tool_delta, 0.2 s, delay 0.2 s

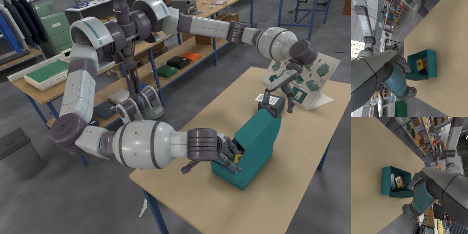R 104 641 552, 58 82 -3, -5 7 100, 56, tips 21 20 153, 30 96 155, 6 96 155. L 352 639 796, 3 82 -57, 100 -7 -6, 55, tips 21 -20 153, 30 -95 155, 6 -95 154. Base. Camera 1673, -10 60 80, 99 17 0

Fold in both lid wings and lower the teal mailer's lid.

R497518537501500502492t500504500i500497500m500498500 L492477540499500498490t500494499i500503500m500502499
